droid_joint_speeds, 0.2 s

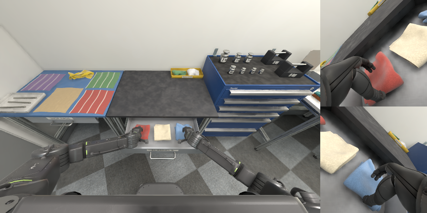R joints 10 35 -47 98 -3 -54 58, 458 -175 736, 5 0 -100, 100 -2 5, 49, tips 13 8 104, 20 70 105, 6 70 105, -9 34 55, -18 33 50. L joints 37 39 -85 97 -1 -58 87, 458 139 737, 5 0 -100, -100 0 -5, 60, tips 13 -3 104, 20 -76 105, 6 -76 105, -9 -34 55, -18 -33 50. Torso joints 782. Base. Head 0 50. Camera 130 0 1448, 64 0 -77, 0 -100 0

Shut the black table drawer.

[0.00, 0.12, 0.05, 0.35, 0.12, -0.26, -0.05, 0.47, 0.000, 0.009, 0.000, -0.005, 0.010, 0.000, 0.000, 0.014, 0.001, 0.000, 0.000, -0.005, 0.000, 0.000, 0.000, 0.18, 0.17, -0.05, 0.35, 0.18, -0.20, -0.04, 0.25, 0.000, 0.000, 0.000, 0.000, 0.000, 0.000, 0.000, 0.000, 0.000, 0.000, 0.000, 0.000, 0.000, 0.000, 0.000, 0.001, 0.000, 0.000, 0.00, 0.00, 0.00]
